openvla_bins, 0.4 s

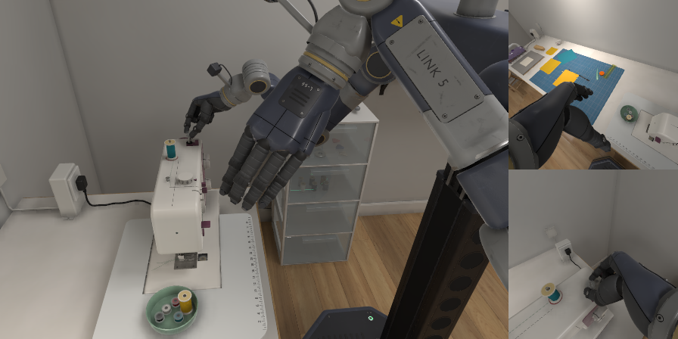R -175 -107 986, -49 86 12, -60 -44 67, 7, tips 16 30 125, 16 61 126, 7 44 68, -10 41 60, -21 41 54. L 1 -10 476, -26 57 78, 52 -60 61, 96, tips 15 12 123, 21 -106 124, 4 -106 125, -13 -107 122, -28 -104 102. Camera 770, 1 -84 -55

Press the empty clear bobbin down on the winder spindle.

126 135 131 128 128 128 0 128 128 128 128 128 128 128 128 128 128 128 128 128 128 128 128 128 128 128 128 128 255 128 128 128 128 128 128 128 128 128 128 128 128 128 128 128
